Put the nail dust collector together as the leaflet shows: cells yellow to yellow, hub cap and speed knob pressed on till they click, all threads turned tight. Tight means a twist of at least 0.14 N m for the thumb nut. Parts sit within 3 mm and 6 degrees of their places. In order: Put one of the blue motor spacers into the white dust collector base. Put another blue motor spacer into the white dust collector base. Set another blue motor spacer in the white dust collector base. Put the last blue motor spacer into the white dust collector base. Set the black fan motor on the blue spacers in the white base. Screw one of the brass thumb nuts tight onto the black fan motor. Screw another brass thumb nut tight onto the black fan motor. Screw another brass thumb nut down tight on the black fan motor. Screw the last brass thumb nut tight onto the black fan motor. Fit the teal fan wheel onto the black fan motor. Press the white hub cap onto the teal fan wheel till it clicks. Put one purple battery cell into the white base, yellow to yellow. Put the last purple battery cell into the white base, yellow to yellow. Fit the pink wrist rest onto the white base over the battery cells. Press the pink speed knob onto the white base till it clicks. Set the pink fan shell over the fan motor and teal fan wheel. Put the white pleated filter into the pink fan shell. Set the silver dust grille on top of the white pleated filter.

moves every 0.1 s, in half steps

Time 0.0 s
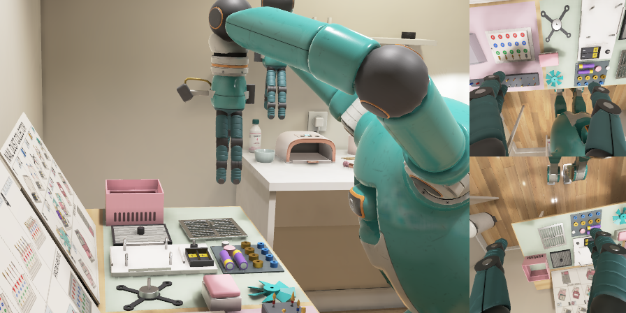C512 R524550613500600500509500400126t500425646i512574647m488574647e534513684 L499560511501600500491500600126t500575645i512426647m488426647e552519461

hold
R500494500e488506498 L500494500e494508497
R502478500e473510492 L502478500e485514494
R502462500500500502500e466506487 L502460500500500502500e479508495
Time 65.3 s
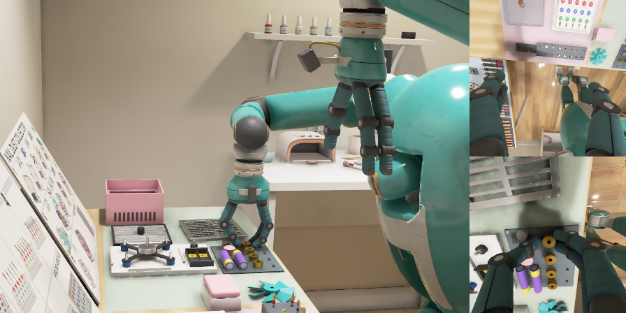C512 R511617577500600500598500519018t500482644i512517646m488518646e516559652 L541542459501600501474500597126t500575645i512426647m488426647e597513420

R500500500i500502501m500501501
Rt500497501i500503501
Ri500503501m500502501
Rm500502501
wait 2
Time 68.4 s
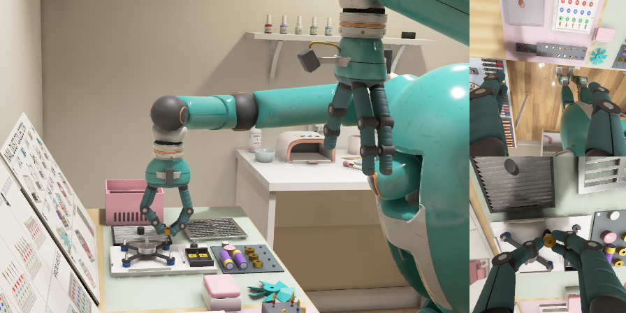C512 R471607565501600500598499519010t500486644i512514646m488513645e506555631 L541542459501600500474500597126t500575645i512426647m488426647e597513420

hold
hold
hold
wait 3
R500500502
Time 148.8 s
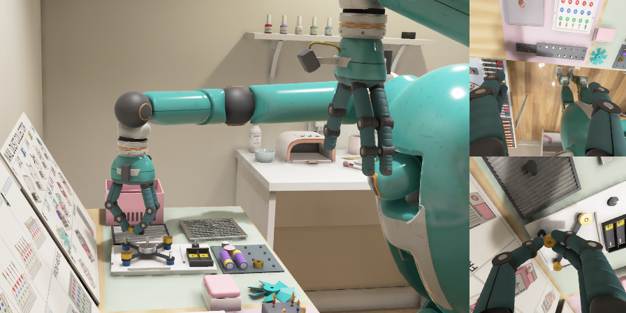C512 R452606562501600499599499484011t500486645i512513646m488513646e502550618 L541542459501600500474500597126t500575645i512426647m488426647e597514420

R482508499500490502500
Rt500505498i500497499m500495498
hold
R500502500500500502500
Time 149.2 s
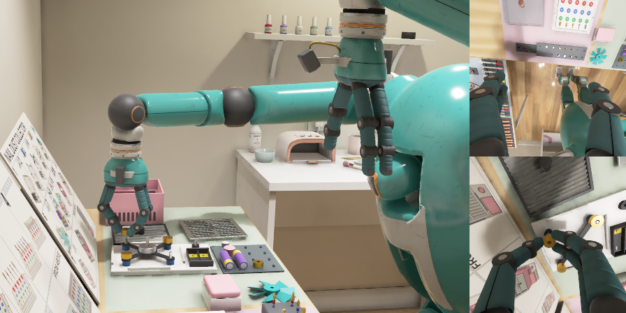C512 R450607562500600499599500489011t500486645i512513646m488514646e502550617 L541542459501600500474500597126t500575645i512426647m488426647e597514420

Rm500494498
hold
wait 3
R500502500
R500506500
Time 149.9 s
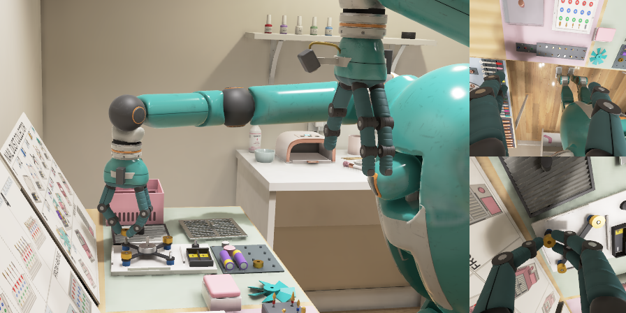C512 R450607562499600499599501489011t500485645i512513646m488514646e502550617 L541542459501600501474500597126t500575645i512426647m488426647e597514420

R500508500
R500508500
R500508498
R500510500
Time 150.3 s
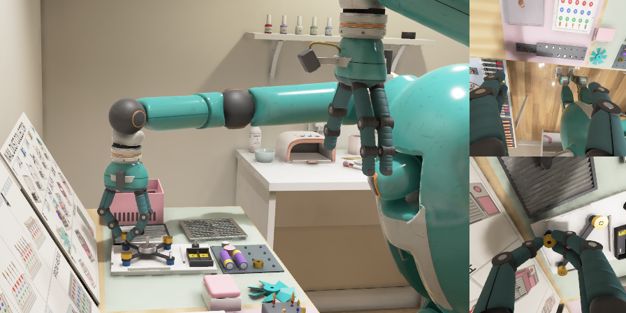C512 R450609562499600499599501489011t500485645i512513646m488514646e502551617 L541542459501600501474500597126t500575645i512426647m488426647e597514420

R500510500
R500510500
R500510500
R500510500
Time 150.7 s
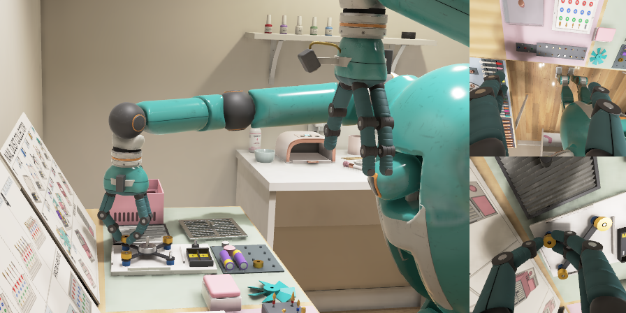C512 R450611562499600499599501489011t500486645i512514646m488514646e502552617 L541542459501600501474500597126t500575645i512426647m488426647e597514420

R500500500t500506498i500496499
Rt500507498m500493498
hold
Rt500507497
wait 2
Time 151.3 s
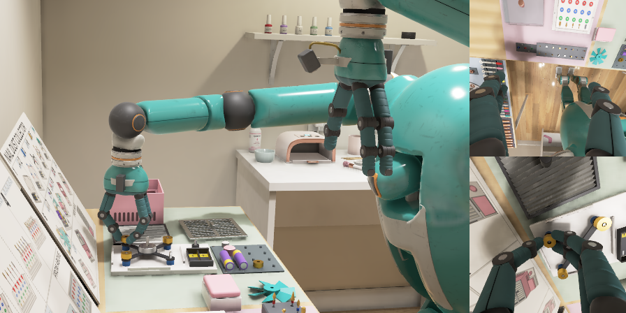C512 R450611562499600499599501489011t500486645i512514646m488513646e502552617 L541542459501600501474500597126t500575645i512426647m488426647e597514420

R500500502500544500500
R500500502500590500500
R502500502500608500500
R502500502500610502500t500508497i500494498m500492497
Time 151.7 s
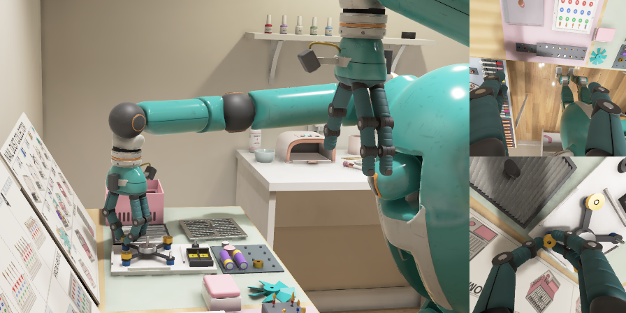C512 R450611562500600500580500440011t500486645i512513646m488514646e503554616 L541542459501600501474500597126t500575645i512426647m488426647e597514420

R502500502500610502500t500510496m500491496
R502500502500610500500t500511495i500493497m500490496e500502500
R502500502500610500500
R502500500500610502500
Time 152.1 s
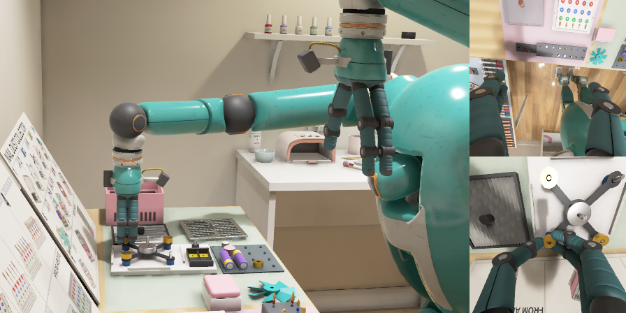C512 R451611562500600500521500402010t500486645i512513646m488513646e503555616 L541542459501600501474500597126t500575645i512426647m488426647e597514420

R502500500500610502500i500493497
R502500500498610502500t500512495i500492497m500490496
R502500500498610500500m500489496e500502498
R502500498500610500500
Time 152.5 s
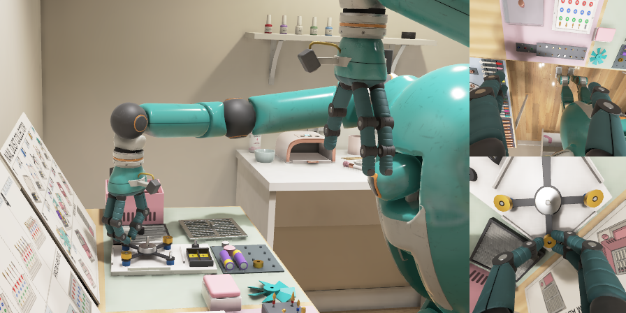C512 R451611562500600500435500424010t500486644i512513646m488513646e503556616 L541542459501600501474500597126t500575645i512426647m488426647e597514420

R502500498500610500500
R500500498500610502500
R500500498500610502500
R500500498500610502500
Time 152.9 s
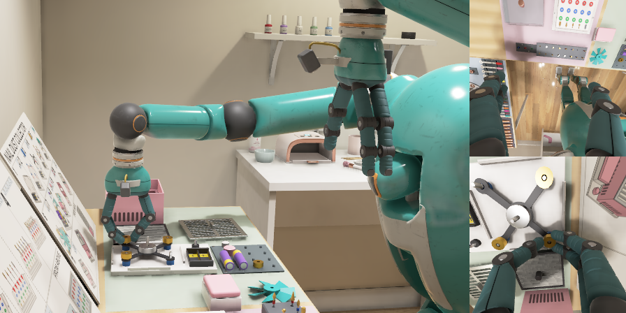C512 R451611562500600501400500495010t500486644i512513646m488513646e503558615 L541542459501600501474500597126t500575645i512426647m488426647e597514420

R500500498498610502500e500504498
R500500498498610502500
R498500498498610500500
R498500500500610500500
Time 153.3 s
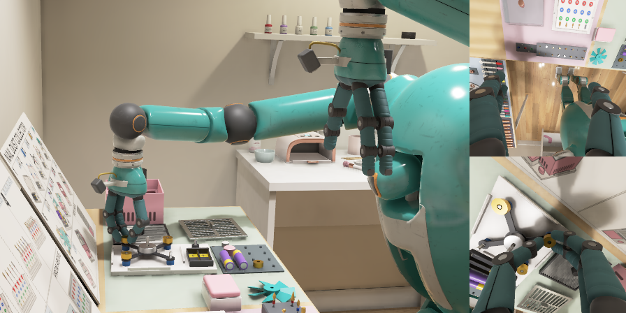C512 R451611561501600500428501570010t500486644i512513646m488513646e504560614 L541542459501600501474500597126t500575645i512426647m488426647e597513420

R498500500500610500500
R498500500500610502500
R498498500500610502500e502506498
R498500500500602502500
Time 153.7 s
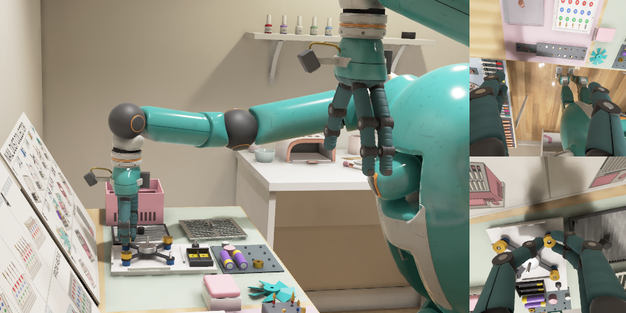C512 R451611561501600500502500600010t500486645i512513645m488513646e504562613 L541542459501600501474500597126t500575645i512426647m488426647e597514420

R498500500500564500500
R500498500500524500500
hold
hold
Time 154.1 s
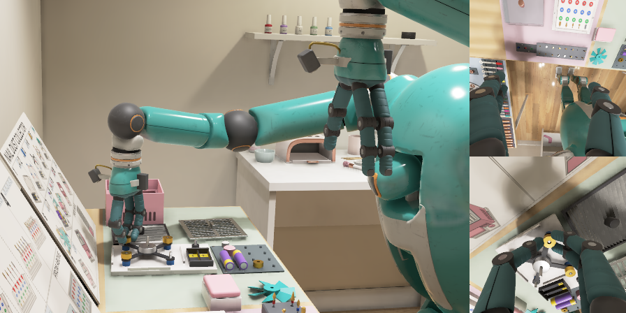C512 R450611561500600500530500595010t500486645i512513646m488513646e504563612 L541542459501600501474500597126t500575645i512426647m488426647e597514420

Rt500508497i500495498m500493497
R500500500500498500500t500503499i500498499m500497499
R500498500500496500500t500499500i500501500m500501500
R500496500500486500500t500498500i500502500m500502500
R502496500500450500500t500498500i500503500m500503500
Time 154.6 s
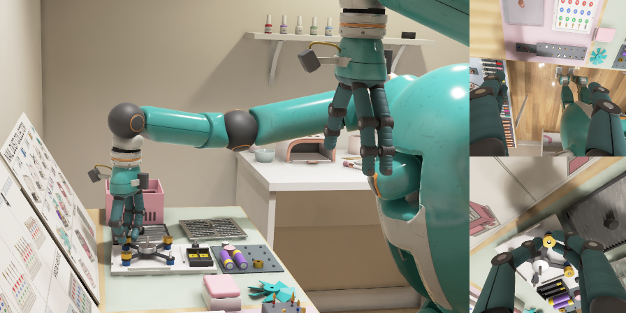C512 R450611561500600500525500597014t500484645i512515646m488515646e504563612 L541542459501600501474500597126t500575645i512426647m488426647e597513420

R502498500500412500500i500502500
R502500500500394498500
R502500502500392498500m500501500
R502500502500392498500m500501500e497484508
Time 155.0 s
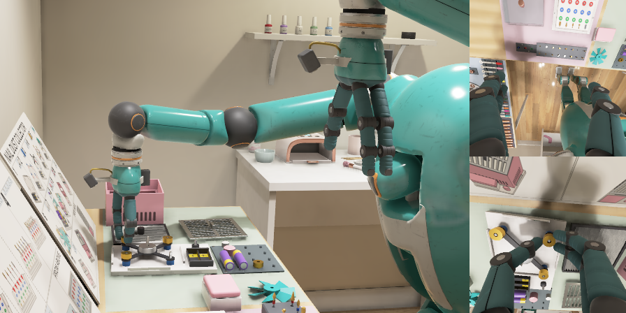C512 R451610561501600500456501590017t500483645i512516646m488517646e504561613 L541542459501600501474500597126t500575645i512426647m488426647e597513420

R502500502500390500500
R500500500500390500500t500499500m500501500
R500500502502390498500t500498500i500501500
R500500502502392498500
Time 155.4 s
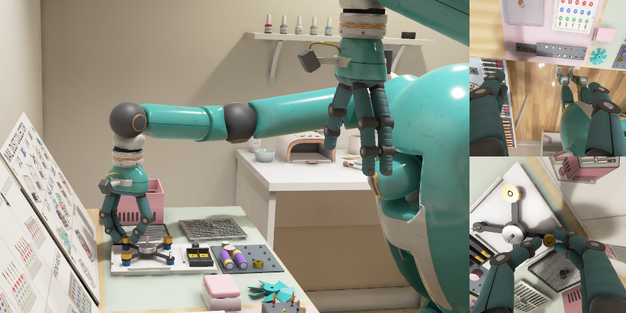C512 R451610562501600501404500529018t500482645i512517646m488518646e504559614 L541542459501600501474500597126t500575645i512426647m488426647e597513420

R500500502500392498500
R500500502500390498500m500501500
R500500502500390500500i500501500e497486508
R500500502500390500500
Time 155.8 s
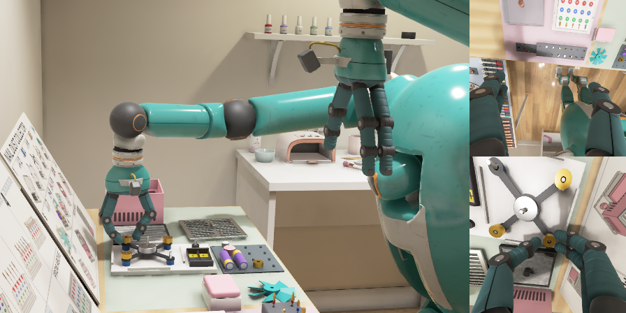C512 R451611562500600501413500450020t500481645i512517646m488518646e503557615 L541542459501600501474500597126t500575645i512426647m488426647e597514420

R498498502500390498500
R498500500500390498500t500499500
R498500500500392500500
R498500502502392500500
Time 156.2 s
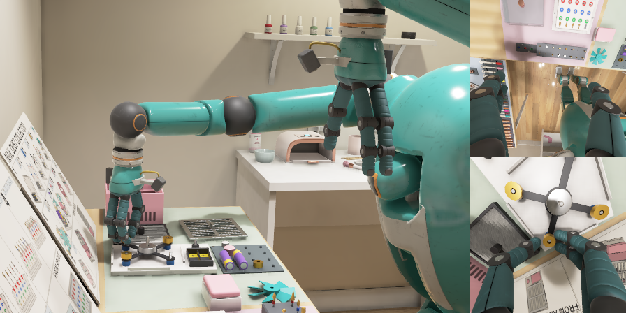C512 R451610562500600500476500403021t500480645i512518646m488519646e503555616 L541542459501600501474500597126t500575645i512426647m488426647e597514420

R498500500502390500500
R498500500500390498500
R498500500500390498500e498488500
R498500500500390500500
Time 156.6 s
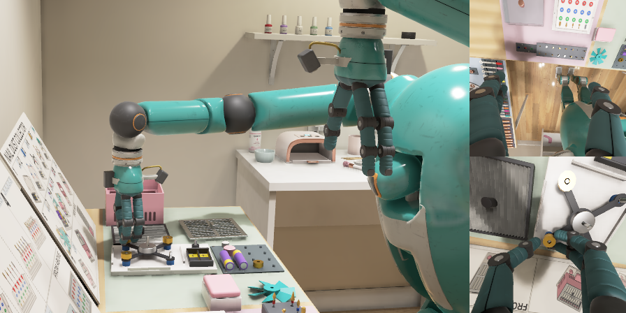C512 R450611562500600500555500416021t500480645i512518646m488519646e503554617 L541542459501600501474500597126t500575645i512426647m488426647e597513420

R498500498502392500500
R498500498502392498500
R498498496500390498500
R500500498500390500500
